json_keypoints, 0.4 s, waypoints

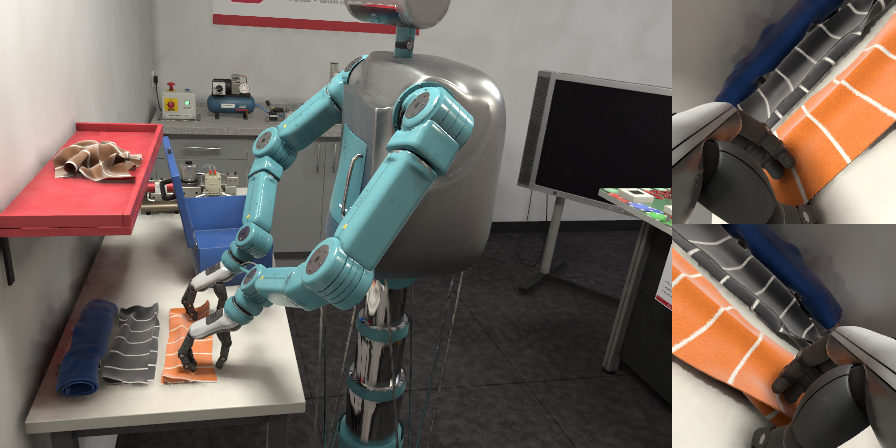R 416 -108 17, 6 0 -100, 100 -3 6, 36, tips 15 21 125, 21 71 126, 4 73 125. L 416 92 16, 6 0 -100, -100 2 -6, 38, tips 15 -20 124, 21 -73 125, 4 -73 125. Base. Camera 405 1156 768, -21 -90 -37, -98 20 6
{"right": {"points": [409.1, -107.6, 136.5, 388.4, -107.1, 15.0, 444.4, -108.6, 18.4], "thumb": [15.1, 20.9, 124.5], "index": [20.9, 71.4, 125.8], "middle": [4.0, 72.5, 125.1]}, "left": {"points": [408.6, 91.3, 136.0, 386.7, 92.3, 14.5, 444.7, 90.9, 18.0], "thumb": [15.1, -19.6, 124.2], "index": [21.0, -72.6, 125.2], "middle": [3.8, -72.8, 125.4]}, "base": [0.0, 0.0, 0.000]}

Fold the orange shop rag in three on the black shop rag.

{"right": {"points": [418.0, -107.5, 136.4, 404.9, -107.2, 15.4, 446.2, -108.3, 18.0], "thumb": [15.1, 28.2, 124.6], "index": [20.9, 60.1, 125.9], "middle": [4.1, 64.5, 125.1]}, "left": {"points": [417.3, 91.2, 135.0, 401.1, 92.0, 13.8, 448.0, 90.8, 16.7], "thumb": [15.0, -24.6, 124.3], "index": [21.0, -66.4, 125.2], "middle": [3.8, -64.6, 125.4]}}
